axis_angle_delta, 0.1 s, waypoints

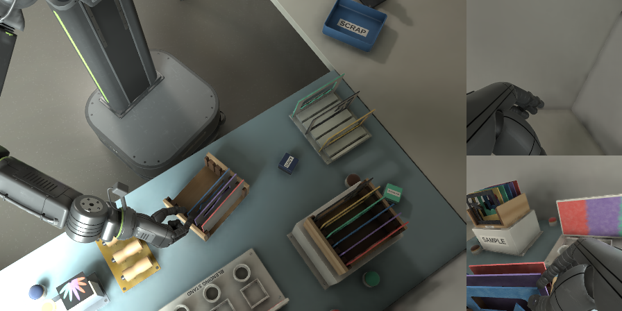R 564 -292 104, 8 80 -59, 99 -12 -4, 3, tips 13 28 104, 13 50 105, 5 36 62, -8 35 54, -19 34 49. L 512 260 414, 83 -24 -50, -29 -96 -2, 81, tips 13 10 103, 18 -89 104, 3 -89 105, -11 -90 102, -24 -88 86. Base. Camera 789 -379 1030, -24 26 -94, 75 66 -1

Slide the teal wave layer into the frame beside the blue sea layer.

right position: -0.2 -0.2 2.6; gripper: 0.3; thumb: 0.0 0.0 0.0; index: 0.0 0.0 0.0; middle: 0.1 0.0 -0.1; ring: 0.0 0.0 0.0; little: 0.1 0.0 0.0
left position: 0.0 0.1 0.0; rotation: -0.36 -0.93 0.05 0.1
base: 0.0 0.0 0.0
